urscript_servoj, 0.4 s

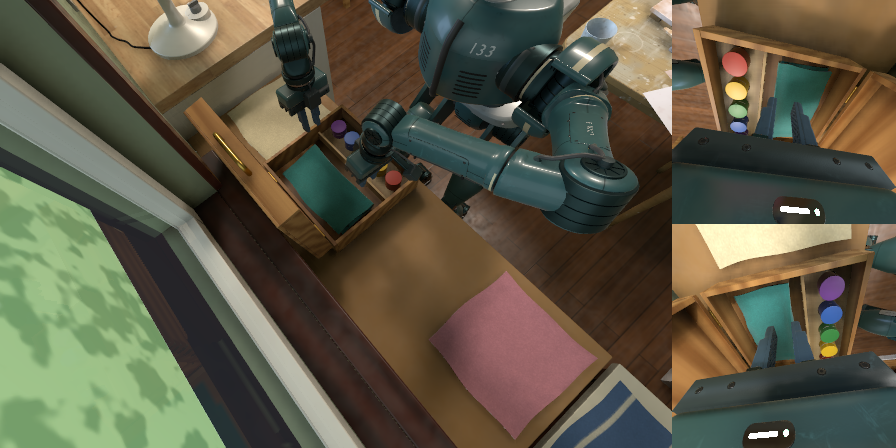R joints 125 47 -116 117 -69 72 -28, 407 -159 154, 8 13 -99, -100 -1 -8, 22. L joints 119 28 -107 111 -70 71 -13, 406 48 156, 9 -14 -99, 100 -1 9, 22. Torso joints 262. Base. Camera 635 324 829, -14 -33 -93, -77 63 -10
servoj([2.1862, 0.8181, -2.0219, 2.0429, -1.2068, 1.2597, -0.4867]) # right
rq_move(205) # right
servoj([2.0749, 0.4960, -1.8669, 1.9338, -1.2271, 1.2329, -0.2355]) # left
rq_move(205) # left
set_torso([0.262])
set_base([0.000, 0.000, 0.0000])

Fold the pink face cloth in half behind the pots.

servoj([2.1926, 0.8138, -2.0091, 2.0213, -1.1731, 1.2847, -0.5040]) # right
servoj([2.0819, 0.4944, -1.8561, 1.9102, -1.1917, 1.2578, -0.2568]) # left
